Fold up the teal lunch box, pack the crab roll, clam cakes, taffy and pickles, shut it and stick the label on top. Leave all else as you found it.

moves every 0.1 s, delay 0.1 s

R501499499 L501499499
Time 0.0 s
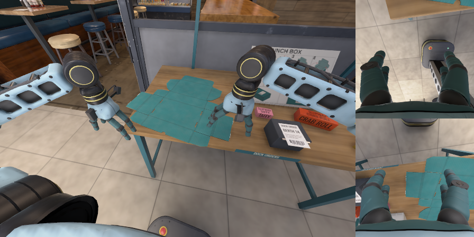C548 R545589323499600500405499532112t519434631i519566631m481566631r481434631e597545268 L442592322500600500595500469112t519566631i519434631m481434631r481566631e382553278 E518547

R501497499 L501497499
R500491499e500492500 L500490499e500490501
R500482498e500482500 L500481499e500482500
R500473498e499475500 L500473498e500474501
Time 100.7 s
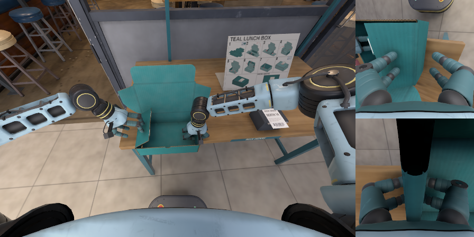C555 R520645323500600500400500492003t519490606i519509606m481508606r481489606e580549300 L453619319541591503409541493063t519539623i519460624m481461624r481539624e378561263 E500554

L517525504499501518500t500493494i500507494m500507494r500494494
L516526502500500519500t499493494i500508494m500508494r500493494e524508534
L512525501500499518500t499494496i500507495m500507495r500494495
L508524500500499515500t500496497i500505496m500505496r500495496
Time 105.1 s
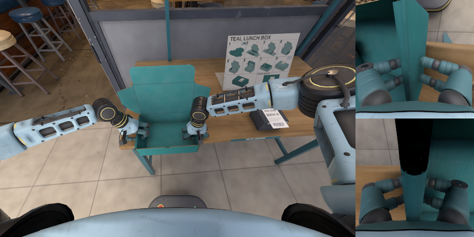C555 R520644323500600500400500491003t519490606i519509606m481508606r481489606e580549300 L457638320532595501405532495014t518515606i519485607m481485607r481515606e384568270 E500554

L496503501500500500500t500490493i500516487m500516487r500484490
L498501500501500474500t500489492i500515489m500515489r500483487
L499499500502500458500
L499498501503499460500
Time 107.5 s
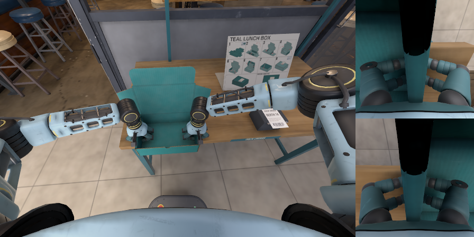C555 R520645323500600500400500491003t519490606i519509606m481508606r481489606e580549301 L455645321500600501400500494006t519512607i519490606m481490606r481512606e393571281 E500554

hold
hold
R501505499 L500506499
R501501500 L500501500
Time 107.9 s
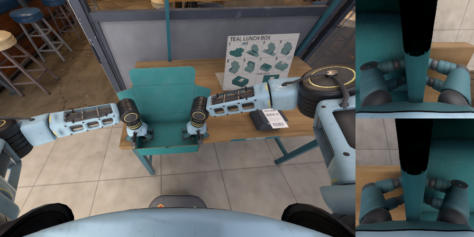C555 R520645323500600500400500491003t519490606i519509606m481508606r481489606e580549301 L455645321500600501400500494006t519512607i519490606m481490606r481512607e393571281 E500554

R501501505500498500500 L499500504
R500501511 L499500509500499500500
R499501519 L498501517
R498501526500498500500 L498501523500498500500
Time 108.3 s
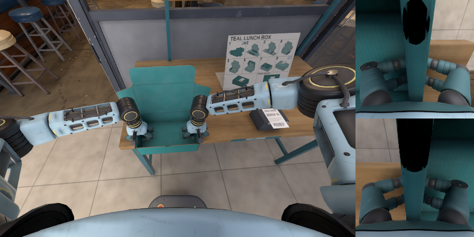C555 R520644325500600500400500490003t519490606i519509606m481508606r481489606e580549300 L455644322500600500400500493006t519512607i519490607m481490607r481512607e393570281 E500554

R498501532500498500500e486505505 L498501528
R498501534500497500500 L497501530500498500500
R498501531 L497501529
R498501526500498500500 L497501524500498500500t500499500
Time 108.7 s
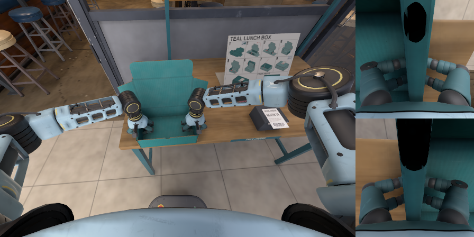C555 R519644335500600500401500488003t519490606i519509606m481508606r481489606e576551301 L454644331500600500400500491006t519512607i519489607m481490607r481512607e396571283 E500554

R499501517 L499501515
hold
hold
L500501501
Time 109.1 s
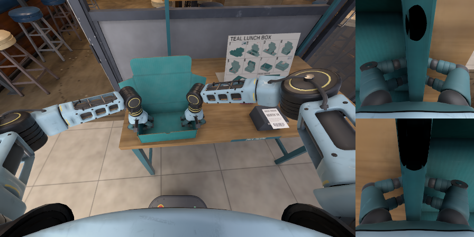C555 R518644341500600500401500487003t519490606i519509606m481508606r481489606e573553301 L454644336500600500400500490006t519512607i519489607m481490607r481512607e399571285 E500554

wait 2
Rt500505496i500491493m500492493r500509493 Li500501500m500501500r500499500
R500500500t500499500i500499500m500501500r500501500 L500500500t500500499i500499500m500500499r500501500
R500499500t500498500i500502500m500502500r500498500 L500499500t500502500i500498500m500498500r500502500
R500497500t500496500i500504500m500504500r500496500 L500497500t500505500i500496500m500496500r500504500
R501491499t500490500i500512500m500512500r500490500 L500490500t500511501i500488501m500488501r500510501
